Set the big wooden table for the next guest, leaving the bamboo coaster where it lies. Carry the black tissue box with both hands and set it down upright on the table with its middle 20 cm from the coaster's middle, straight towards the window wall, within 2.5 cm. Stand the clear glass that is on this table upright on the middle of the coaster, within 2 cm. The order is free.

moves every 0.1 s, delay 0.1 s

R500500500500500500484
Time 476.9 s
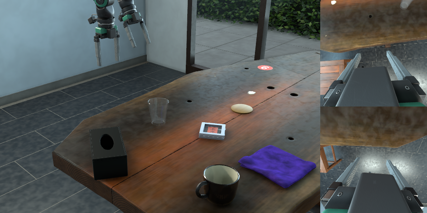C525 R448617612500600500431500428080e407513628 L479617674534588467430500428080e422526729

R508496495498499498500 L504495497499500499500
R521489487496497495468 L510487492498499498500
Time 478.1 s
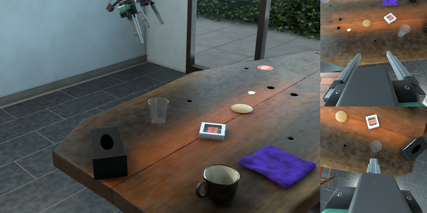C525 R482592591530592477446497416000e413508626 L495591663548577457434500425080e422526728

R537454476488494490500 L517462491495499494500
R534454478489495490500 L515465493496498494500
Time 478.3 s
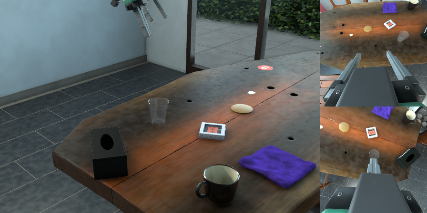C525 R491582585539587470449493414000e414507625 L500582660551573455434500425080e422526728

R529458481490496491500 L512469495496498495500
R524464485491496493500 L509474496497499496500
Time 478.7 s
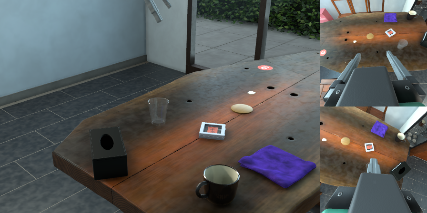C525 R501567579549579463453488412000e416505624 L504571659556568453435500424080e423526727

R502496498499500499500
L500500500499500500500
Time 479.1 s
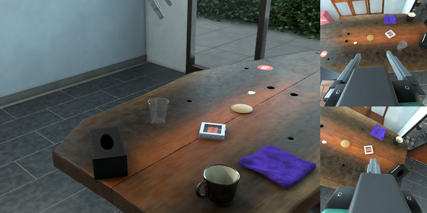C525 R503565578550578462454487412000e417504624 L504569658556567452435500424080e423526727

hold
B501501496
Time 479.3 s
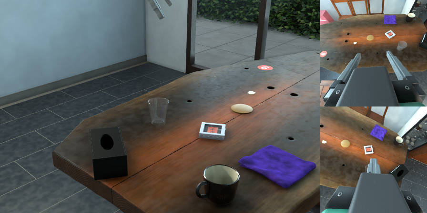C525 R503565578550578462454487412000e416505624 L504569658556567452435500424080e423526727

B504502486
B509503472
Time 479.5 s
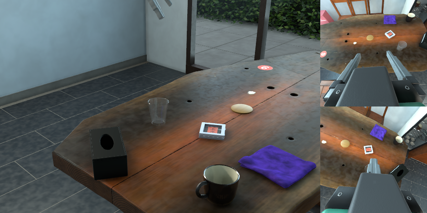C525 R502565577550578462453487413000e416505624 L504569658556567451435500424080e423526727

B514505457
B518507444
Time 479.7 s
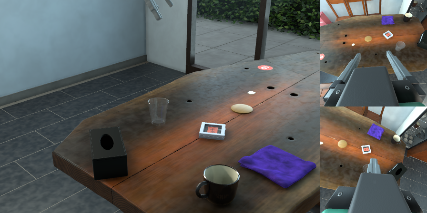C525 R499565572548578459449487415000e416505623 L505569652554567449431500427080e426526725

B521508434
B523508427
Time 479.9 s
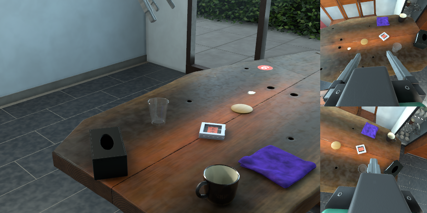C525 R494565563545578456442487419000e415505621 L506569642549567445426500433080e433526722

B524508423
L500500500 B524509421
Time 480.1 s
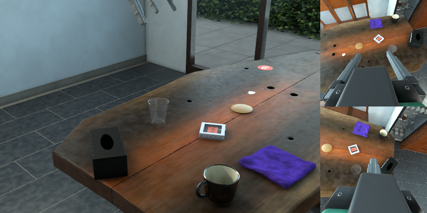C525 R485565551540578451434487426000e413505617 L506569629543567440419500441080e441526716

B524509423
B523508428
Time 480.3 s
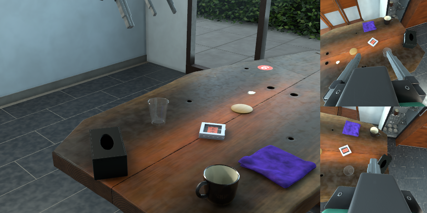C525 R475565540534578447426487434000e411505614 L504569615536567435413500451080e450526710

B521507435
R500500500 B517506445
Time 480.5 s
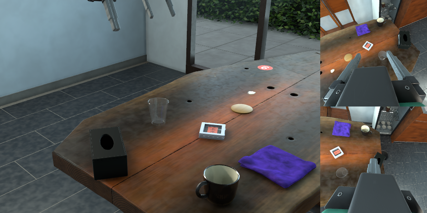C525 R465565531529578444420487442000e408505611 L502569603530567432408500460080e457526702

B513505457
B509504471
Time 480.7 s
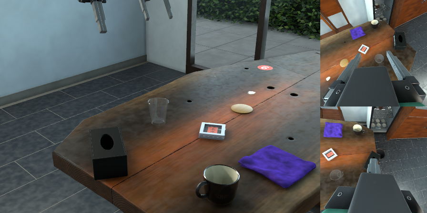C525 R457565526524578442416487448000e406505609 L499569594524567430406500467080e462526696

B504502486
hold
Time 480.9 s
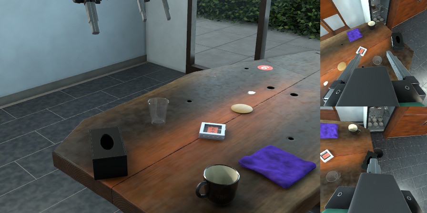C525 R453565523522578441414487451000e405504608 L497569590522567429404500470080e465526692

hold
hold
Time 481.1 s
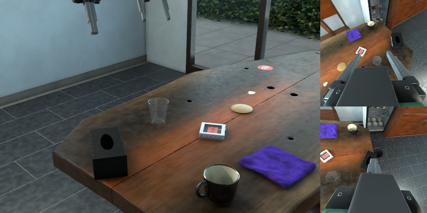C525 R453565523522578441414487451000e405504608 L497569590522567429404500471080e465526691

hold
hold
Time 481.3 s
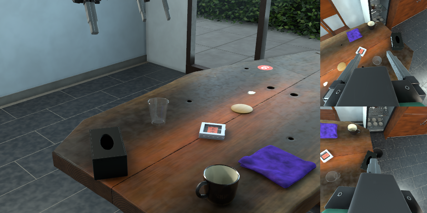C525 R453565523522578441414487451000e405504608 L497569590522567429404500471080e465526692

R500502500 L500502500
R500505500e500505500 L500505500e500505500
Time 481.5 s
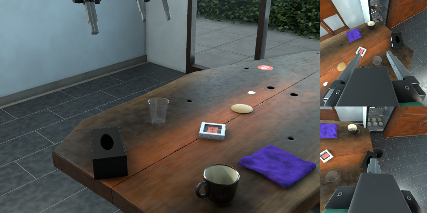C525 R453565523522578441414487451000e405504608 L497569590522567429404500471080e465526692

R500510500e500511500 L500510500e500511500
R500516500e500518500 L500515500e500517500
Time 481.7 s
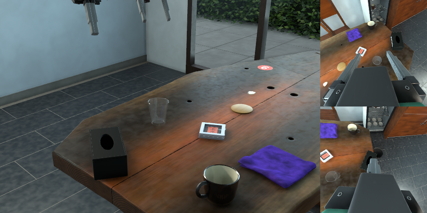C525 R453566523522578441414487451000e405505608 L497570590522567429404500471080e465527692

R500521500e500522500 L500520500e500522500
R500525500e500524500 L500525500e500525500
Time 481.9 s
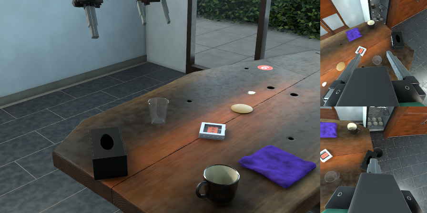C525 R453569523522578441414487451000e405507608 L497573590522567429404500471080e465529692

R500529500e501525499 L500530500e500526500
R500532500e501524498 L500532500e500526500
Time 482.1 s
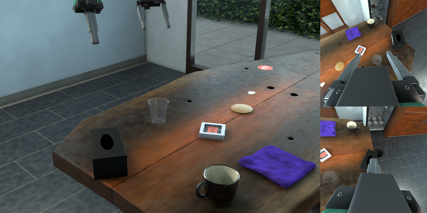C525 R453574523522578441414487451000e405512608 L497578590522567429404500471080e465534692

R500530500e501524499 L500530500e500526500
R500527500e500525500 L500527500e500525500
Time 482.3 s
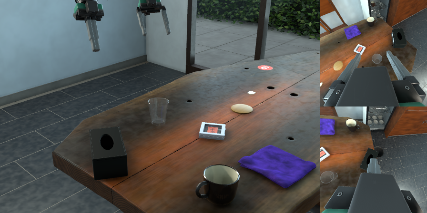C525 R453580523522578441414487451000e405516608 L497584590522567429404500471080e465538692

R500525500e500525500 L500525500e500525500
R500526500e500525500 L500526500e500525500
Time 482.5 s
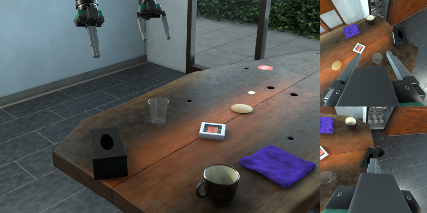C525 R453584523522578441414487451000e405520608 L497588590522567429404500471080e465543692

R500524500e500525500 L500525500e500525500
R500523500e500525500 L500524500e500525500
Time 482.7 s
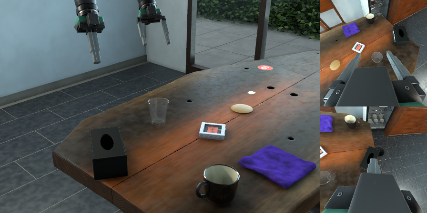C525 R453589523522578441414487451000e405525608 L497593590522567429404500471080e465547692

R500524500e500525500 L500524500e500525500
R500525500e500525500 L500524500e500525500
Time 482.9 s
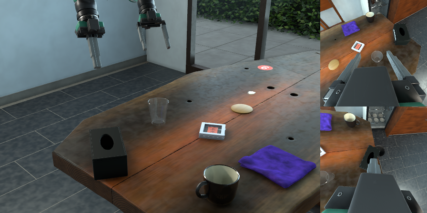C525 R453593523522578441414487451000e405529608 L497597590522567429404500471080e465552692

R500525500e500525500 L500524500e500525500
R500525500e500525500 L500525500e500525500
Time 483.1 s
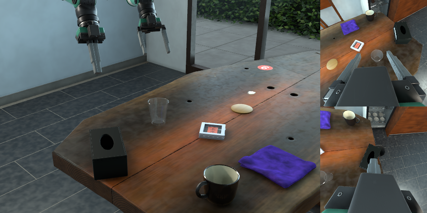C525 R453597523522578441414487451000e405534608 L497601590522567429404500471080e465556692

R500525500e500525500 L500525500e500525500
R500526500e500525500 L500526500e500525500
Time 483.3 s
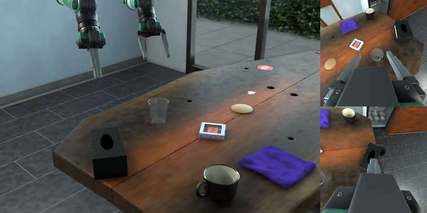C525 R453602523522578441414487451000e405538608 L497606590522567429404500471080e465560692

R500525500e500525500 L500525500e500525500
R500524500e500525500 L500524500e500525500
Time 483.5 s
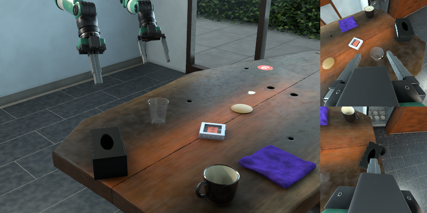C525 R453607523522578441414487451000e405542608 L497611590522567429404500471080e465565692

R500524500e500525500 L500524500e500525500
R500525500e500525500 L500524500e500525500
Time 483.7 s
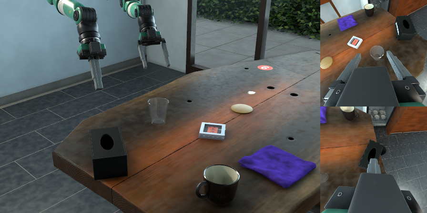C525 R453611523522578441414487451000e405547608 L497615590522567429404500471080e465569692

R500525500e500525500 L500525500e500525500
R500524500e500525500 L500525500e500525500
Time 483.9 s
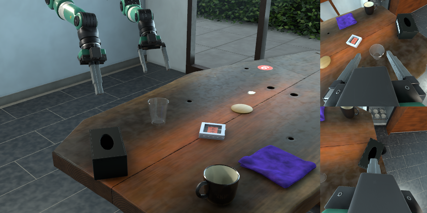C525 R453616523522578441414487451000e405551608 L497619590522567429404500471080e465574692

R500524500e500525500 L500525500e500525500
R500525500e500525500 L500525500e500525500
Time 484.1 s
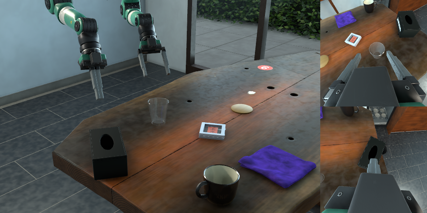C525 R453620523522578441414487451000e405556608 L497624590522567429404500471080e465578692

R500525500e500525500 L500525500e500525500
R500525500e500525500 L500525500e500525500
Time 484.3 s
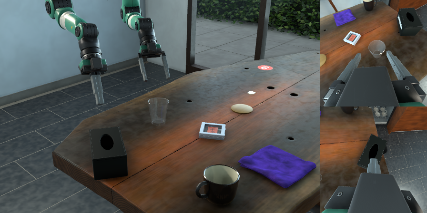C525 R453624523522578441414487451000e405560608 L497628590522567429404500471080e465583692

R500524500e500525500 L500524500e500525500
R500522500e500526501 L500522500e500525500
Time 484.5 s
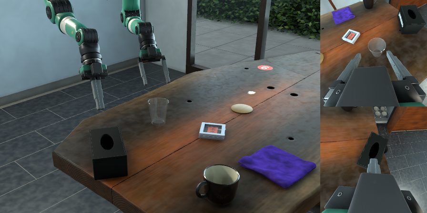C525 R453629523522578441414487451000e405565608 L497633590522567429404500471080e465587692

R500518500e499527501 L500518500e500525500
R500513500e499520501 L500513500e500519500
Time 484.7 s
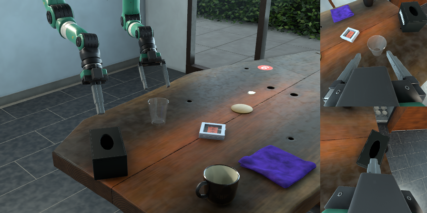C525 R453633523522578441414487451000e405569608 L497637590522567429404500471080e465591692

R500508500e500511500 L500507500e500511500
L500503500
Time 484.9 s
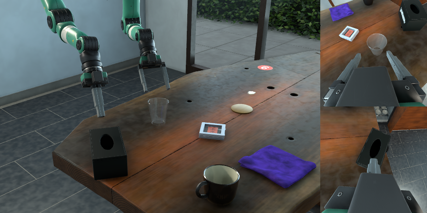C525 R453635523522578441414487451000e405574608 L497639590522567429404500471080e465596692

hold
hold
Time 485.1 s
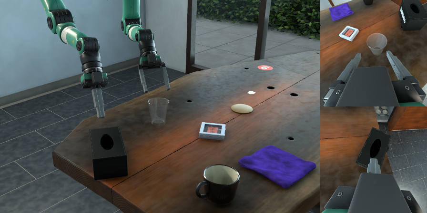C525 R453635523522578441414487451000e405575608 L497639590522567429404500471080e465596692

hold
L499511489503501501500
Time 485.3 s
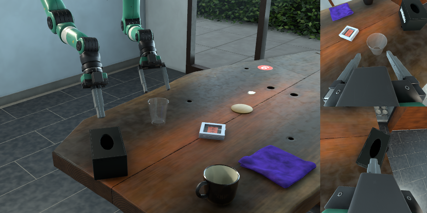C525 R453635523522578441414487451000e405574608 L497639590522567429404500471080e465596692

L498523479505502502500
L500535468507503502500
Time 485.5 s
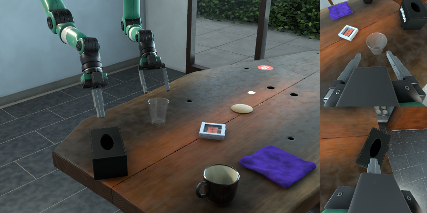C525 R453635523522578441414487451000e405574608 L497640589521568430404500471080e466597691

L502540467507502502500
L505539470506501502500
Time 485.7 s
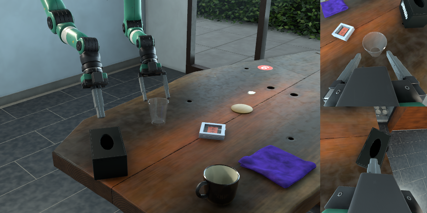C525 R453635523522578441414487451000e405575608 L497648582519571433404500473080e468598684

L506534474504500501500
L505528480
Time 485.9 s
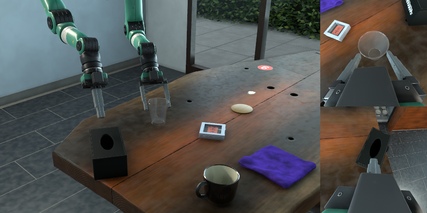C525 R453635523522578441414487451000e405575608 L498655577518574435404499473080e470598676

L504521486501500500500
R500500500 L502513492
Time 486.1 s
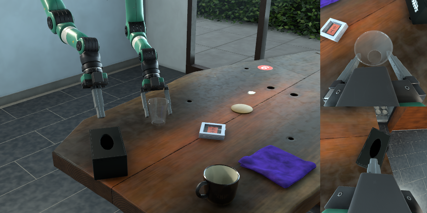C525 R453635523522578441414487451000e405575608 L499658574518575436404500473080e472598671

hold
hold
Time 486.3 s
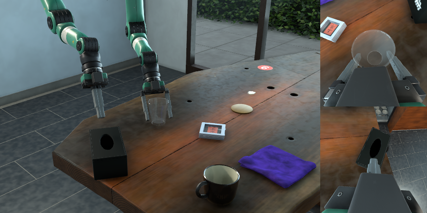C525 R453635523522578441414487451000e405574608 L499661572518575436404500473080e473598668

L500500500501500500474
hold
